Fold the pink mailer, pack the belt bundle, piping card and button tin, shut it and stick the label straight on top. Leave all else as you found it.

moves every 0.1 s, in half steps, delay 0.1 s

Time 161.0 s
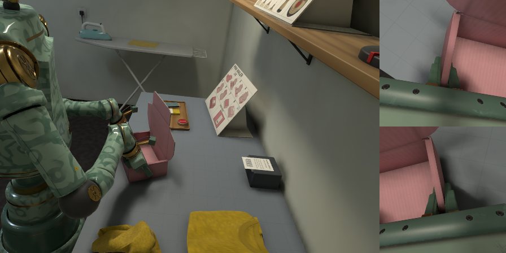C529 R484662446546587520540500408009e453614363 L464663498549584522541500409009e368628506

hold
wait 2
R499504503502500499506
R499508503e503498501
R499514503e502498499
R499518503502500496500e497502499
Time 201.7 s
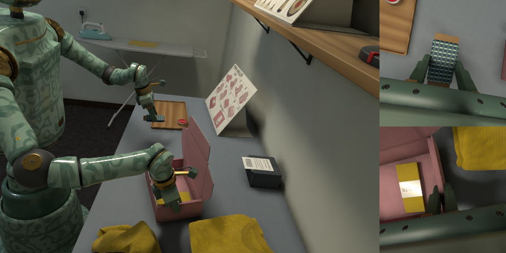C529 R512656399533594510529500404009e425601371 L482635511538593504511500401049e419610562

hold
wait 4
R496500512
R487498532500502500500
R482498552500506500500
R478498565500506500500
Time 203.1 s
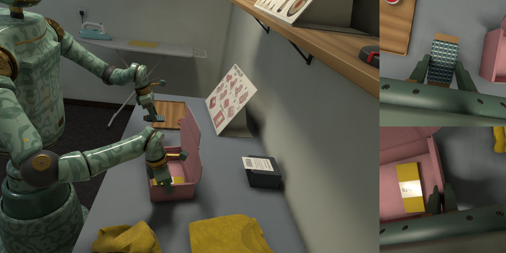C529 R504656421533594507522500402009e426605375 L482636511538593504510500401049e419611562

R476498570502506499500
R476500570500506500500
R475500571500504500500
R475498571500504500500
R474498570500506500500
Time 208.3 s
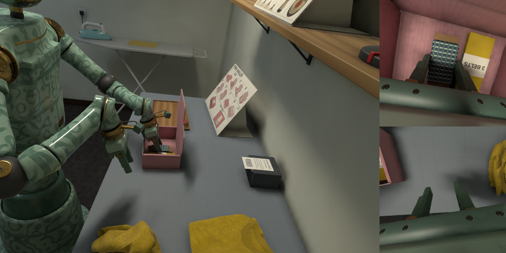C529 R470636422534594504510500401044e414599360 L491664492538593504510500401049e420615543

R499500498 L503502491
hold
hold
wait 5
L499500498500500500510
L499500498500500500508
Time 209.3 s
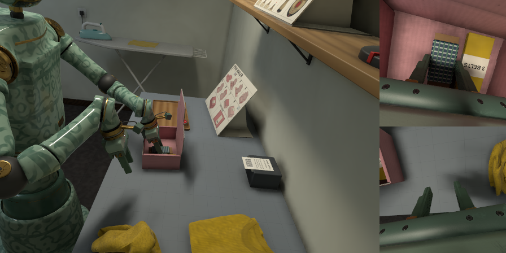C529 R470636422534594504510500401044e414599360 L492664490538593504510500401049e422614542

hold
hold
L498486501
L498462501
L500438500
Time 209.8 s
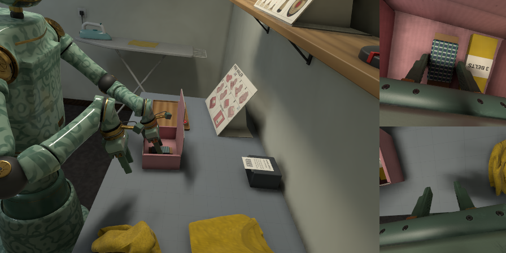C529 R470636422534594504510500401044e414599360 L491662490538593504510500401057e422614541

L500422500
L500420514500498500500
L500426536500496500500
L499440565500494500500e503486548
L496454589501494502500e496490567
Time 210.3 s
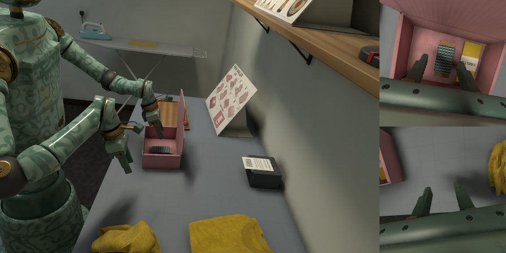C529 R470636422534594504510500401044e414599360 L491643495538592504512499401057e424611545

L493468603501492502500e486494574
L493476607501492502500
L494480609500492500500
L497486609500490500500
L501492609501490502500
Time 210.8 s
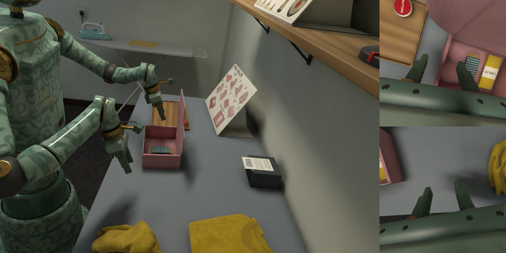C529 R470636422534594504510500401044e414599360 L490636521538592506518499402057e420609563

L506496608501490502500
L515502604500490500500
L525508598500490500500
L533512581500490500500
L539516560502492499500
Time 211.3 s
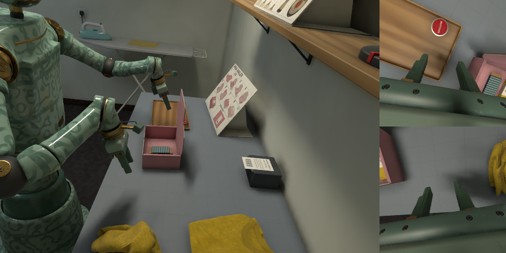C529 R470636422534594504510500401044e414599360 L495636548536593510527499404057e414606577

L550522544502492499500
L568532532500492500500
L573534524500492500500
L559530510502494499500
L539518501
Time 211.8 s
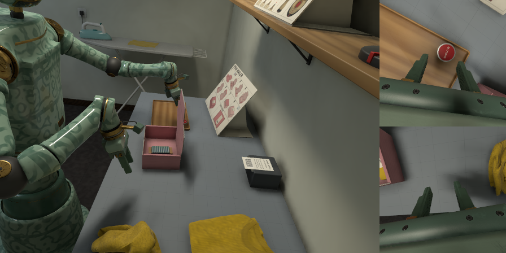C529 R470636422534594504510500401044e414599360 L510644558534593512534500406057e420602572

hold
L503500498
hold
hold
hold
L501516497499500498504
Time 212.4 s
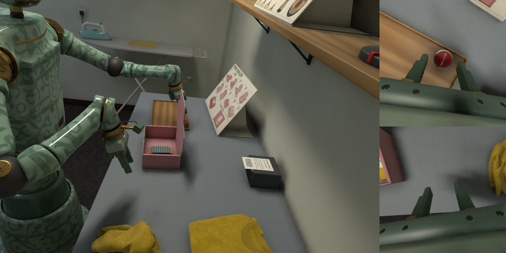C529 R470636422534594504510500401044e414599360 L514646558535593513534500406057e424601568

L502534496
L503550493500500500500
L503554493
L502550496
L501538497
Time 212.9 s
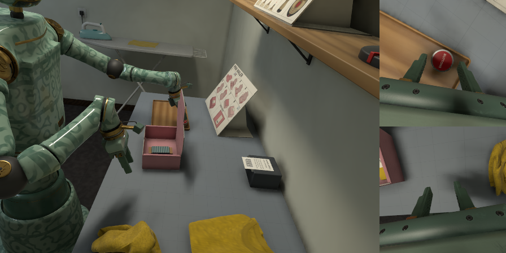C529 R470636422534594504510500401044e414599360 L514655557535593513535500406061e424603565

L499530498
L497526499
L500514500
L500504500
L500498500
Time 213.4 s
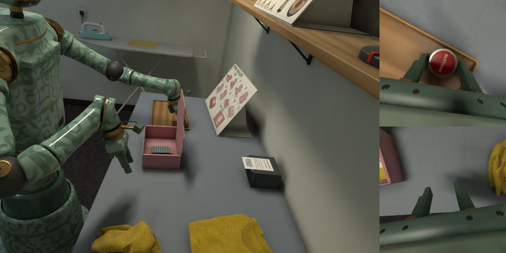C529 R470636422534594504510500401044e414599360 L514663557535593513535500406061e424605562

hold
hold
hold
L500498500500500500460
L500498500500500500460
L499498498500500500490
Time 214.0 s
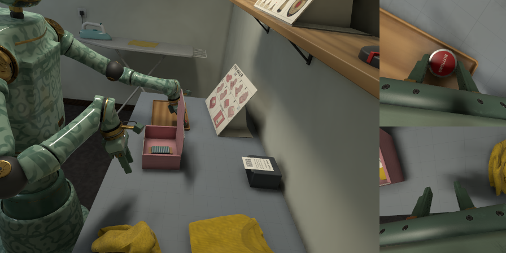C529 R470636422534594504510500401044e414599360 L514663557535593513535500406052e424605562

L497498499500500500490
L498500501500500500490
hold
L500486500
L499464498
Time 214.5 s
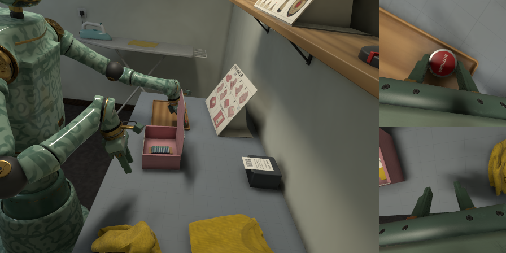C529 R470636422534594504510500401044e414599360 L514663557535593513535500406051e424605562

L486452500500508500500
L463456498500522500500
L447466496500532500500
L444472491500538500500
L446476483499540503500e460504552
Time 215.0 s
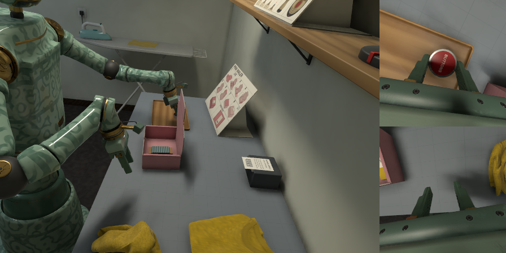C529 R470636422534594504510500401044e414599360 L507653556538592507519500402051e417607571

L449478476499540503500e466498543
L453478471499540503500
L458478468498540501500
L460480464500540500500
L465480461501540502500
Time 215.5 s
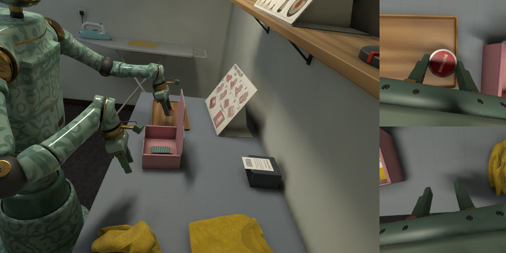C529 R470636422534594504510500401044e414599360 L495647549538592493483500401051e409607582

L468480459501540502500
L471480455498540501500
L472484454498540501500
L476484451498540501500
L480486451500540500500
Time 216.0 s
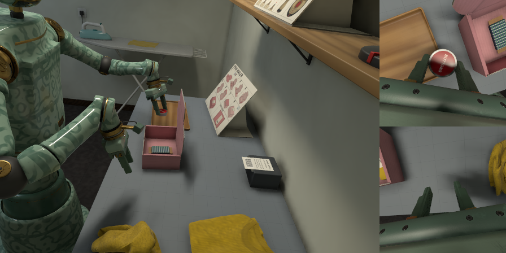C529 R470636422534594504510500401044e414599360 L487642538533592481449500414051e407606584

L480488451500540500500
L483490452500540500500
L487492451500540500500
L492494451501538502500
L493498449499538503500
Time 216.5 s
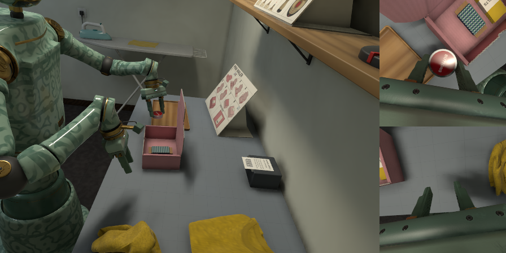C529 R470636422534594504510500401044e414599360 L483639525524592471422501438051e410606582

L497498452498538501500
L500500452499538498500
L506502451499538498500
L512504449500538500500
L515504450500536500500
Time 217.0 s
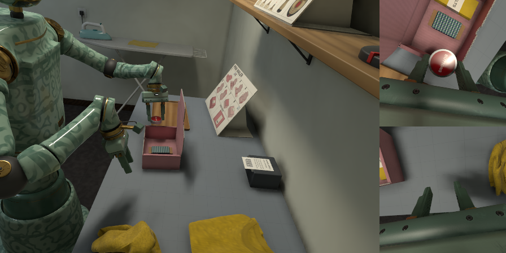C529 R470636422534594504510500401044e414599360 L483640512512592464405500469051e417605573

L517502453500532500500
L513502465500524500500
hold
hold
L498498501499500498500
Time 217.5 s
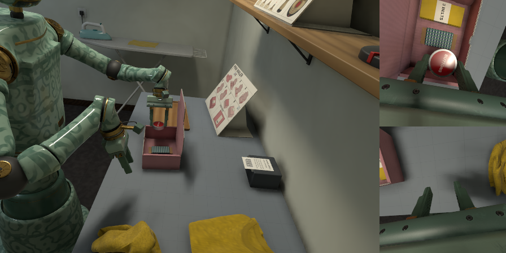C529 R470636422534594504510500401044e414599360 L486641503504593462401500490051e424603563

hold
hold
L499522503
L499546503e488524489
L499566503e484532482
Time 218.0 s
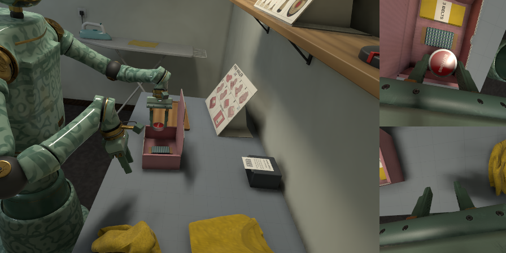C529 R470636422534594504510500401044e414599360 L486644504504592462401500490051e423604563

L499572503e482532483
L499568506
L498556504
L498542501
L500530500
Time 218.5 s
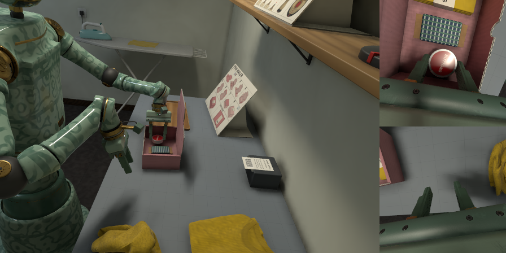C529 R470636422534594504510500401044e414599360 L486661504504592462401500490051e419612559

L498516501
hold
L498500501
L500500500
hold
R501498502501502502487 L500500500500500500510
R510494508507510507500 L500500500500500500509
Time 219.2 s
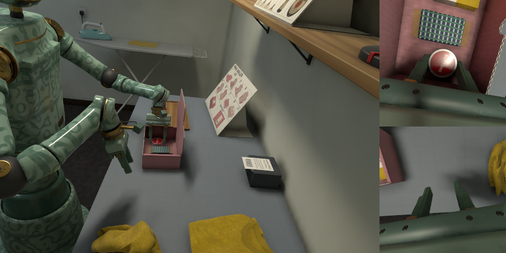C529 R470636422534594504510500401044e414599360 L486664504504592462401501490051e419613558

R519488514513518516500 L500496500
R522484519516522521500 L500474500
R523480521519522521500 L498448501
R523480521520522523500 L498428501
R522480519520524523500 L497416502
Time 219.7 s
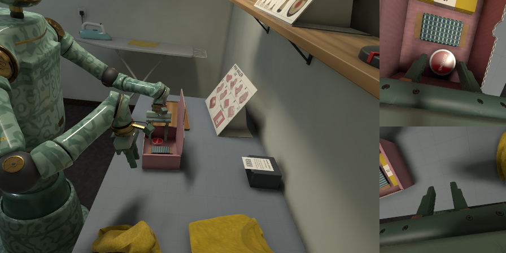C529 R475633425522597510494512401031e421598364 L486659504505592462401501489060e420611559

R523480521517524522500 L488420522496500500500
R523480521517524522500 L480430546490500499500
R524480522519522521500 L478444569483500499500
R526478521519524521500 L482454579480502499500
R526478521519524521500 L493464574481502500500
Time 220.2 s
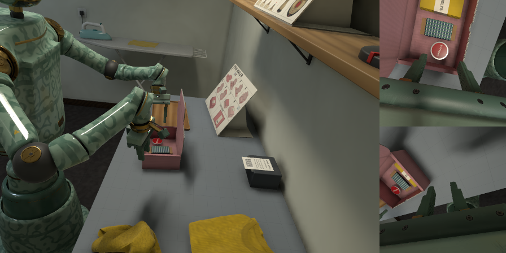C529 R481628431505597524470524408031e428594369 L483640513506590456401501489060e418606572

R526478521519524521500 L506470568481500500500
R525480520519522521500 L523470573480500499500
R525480520519522521500 L536468581477500498500
R526480521517524522500 L551466574477500498500
R527478523517524522500 L560468556477500498500
